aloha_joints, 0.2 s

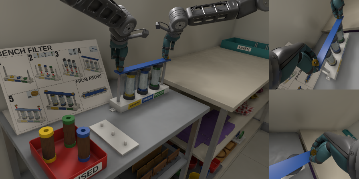R joints -22 29 -41 112 -32 -82 103, 263 -215 200, 1 0 -100, 66 -75 1, 21, tips 15 27 124, 23 61 125, 6 65 125, -10 42 57. L joints 7 48 -75 113 -13 -42 56, 260 96 199, 0 0 -100, -81 59 0, 22, tips 15 -27 124, 24 -65 125, 6 -63 125, -10 -43 56. Torso joints 713. Base. Camera -325 630 487, 61 -66 -44, -70 -71 9
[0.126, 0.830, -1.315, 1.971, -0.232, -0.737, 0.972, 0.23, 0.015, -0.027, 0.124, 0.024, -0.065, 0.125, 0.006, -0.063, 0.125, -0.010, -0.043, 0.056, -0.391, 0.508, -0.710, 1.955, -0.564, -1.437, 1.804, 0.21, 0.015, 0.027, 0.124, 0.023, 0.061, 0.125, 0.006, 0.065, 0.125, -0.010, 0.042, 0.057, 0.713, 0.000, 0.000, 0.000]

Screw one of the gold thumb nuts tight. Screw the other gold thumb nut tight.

[0.409, 0.886, -1.552, 1.932, 0.113, -0.504, 0.566, 0.07, 0.016, -0.041, 0.121, 0.023, -0.057, 0.123, 0.006, -0.057, 0.123, -0.011, -0.044, 0.055, -0.385, 0.306, -0.604, 1.881, -0.596, -1.636, 1.968, 0.06, 0.018, 0.041, 0.120, 0.022, 0.056, 0.123, 0.006, 0.057, 0.122, -0.010, 0.043, 0.056, 0.713, 0.000, 0.000, 0.000]
